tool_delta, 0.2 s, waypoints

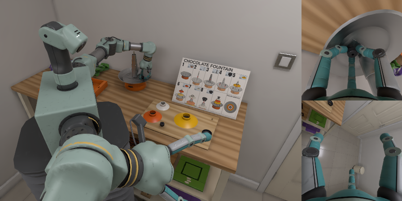R 73 373 269, 69 57 44, 70 -36 -62, 142, tips 0 -82 147, 71 41 147, -71 41 147. L -57 728 1284, -24 97 10, -70 -10 -71, 22, tips 0 20 147, 16 -12 147, -16 -9 146. Camera 820, 0 59 81, 100 0 0

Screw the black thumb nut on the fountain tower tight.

R500500500 L500500501500500566483t500481490i480515486m520511487
